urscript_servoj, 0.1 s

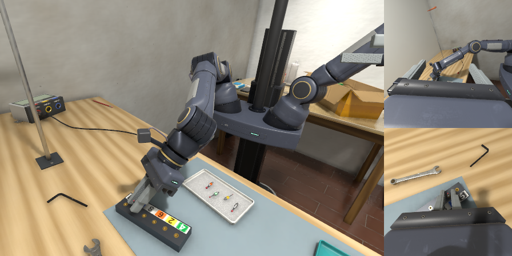R joints -20 84 1 28 120 -57 70, 778 -39 45, 57 -31 -76, -47 -88 0, 14. L joints 68 20 49 84 52 89 58, 457 280 388, 27 -96 -7, -92 -23 -32, 110. Torso joints 462. Camera 994 225 405, -77 -46 -45, -54 84 7
servoj([-0.3470, 1.4590, 0.0234, 0.4829, 2.1015, -0.9987, 1.2280]) # right
rq_move(222) # right
servoj([1.1931, 0.3412, 0.8530, 1.4680, 0.9066, 1.5601, 1.0136]) # left
rq_move(0) # left
set_torso([0.462])

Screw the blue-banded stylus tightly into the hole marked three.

servoj([-0.2749, 1.3147, 0.0792, 0.7484, 2.0625, -0.7559, 1.0668]) # right
